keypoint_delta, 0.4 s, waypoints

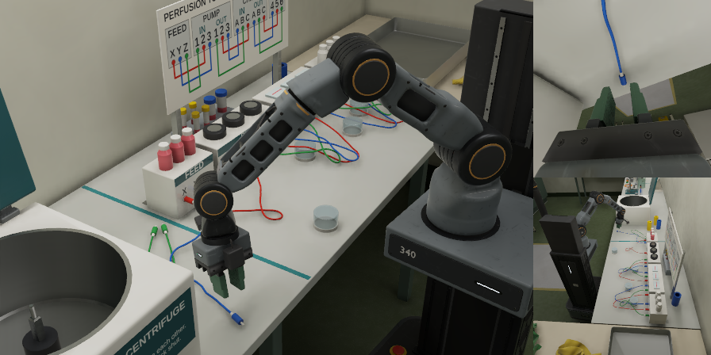R -86 828 957, 11 98 -15, 79 1 61, 27. Base. Camera 903, -1 53 85, 100 2 0

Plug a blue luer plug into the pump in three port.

R506560490501500500501500500 B500500500
